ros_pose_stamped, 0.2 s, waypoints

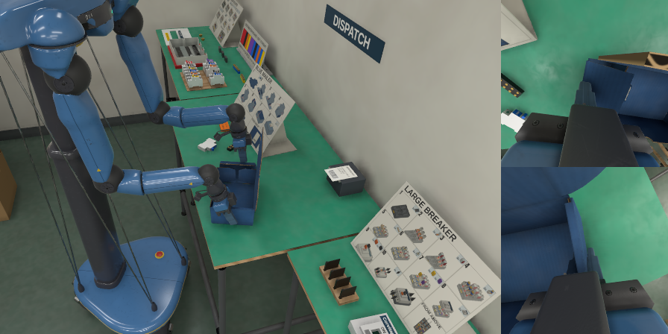R 507 -114 25, 39 2 -92, 6 -100 0, 14. L 508 178 84, 16 1 -99, 7 -100 0, 0. Base. Camera 639 -1104 1076, -6 78 -63, 99 11 4
right_pose: {position: {x: 0.5070, y: -0.1145, z: 0.0249}, orientation: {x: -0.980, y: -0.030, z: -0.197, w: 0.005}}
right_gripper: {position: 0.0136}
left_pose: {position: {x: 0.5082, y: 0.1785, z: 0.0843}, orientation: {x: -0.996, y: -0.033, z: -0.081, w: 0.004}}
left_gripper: {position: 0.0000}
base: {forward: 0.0000, left: 0.0000, turn_left: 0.000}

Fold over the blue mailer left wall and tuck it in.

right_pose: {position: {x: 0.5083, y: -0.1126, z: 0.0222}, orientation: {x: -0.978, y: -0.032, z: -0.207, w: 0.009}}
right_gripper: {position: 0.0089}
left_pose: {position: {x: 0.5096, y: 0.1507, z: 0.0959}, orientation: {x: -0.995, y: -0.035, z: -0.096, w: 0.002}}
left_gripper: {position: 0.0007}
